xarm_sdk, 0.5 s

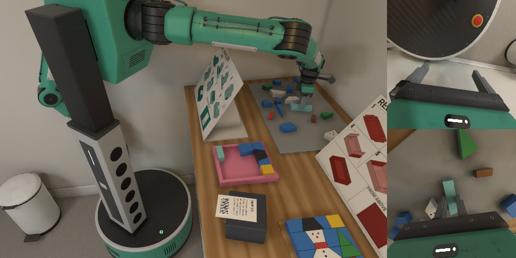R 525 -652 897, -1 0 -100, -94 -33 1, 23. L 85 241 467, -1 0 -100, -64 76 0, 110. Base. Camera -564 -813 1593, 63 45 -63, 55 -83 -5
right.set_servo_cartesian([524.8, -652.1, 897.5, 179.5, 0.3, -70.7])
right.set_gripper_position(174)
left.set_servo_cartesian([85.0, 241.2, 467.1, 179.8, -0.5, -139.9])
left.set_gripper_position(850)
base.move(0.0, 0.0, 0.0)

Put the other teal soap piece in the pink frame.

right.set_servo_cartesian([514.8, -653.3, 935.1, 179.5, 0.4, -71.7])
right.set_gripper_position(127)
left.set_servo_cartesian([85.2, 241.1, 467.1, 179.8, -0.5, -139.9])
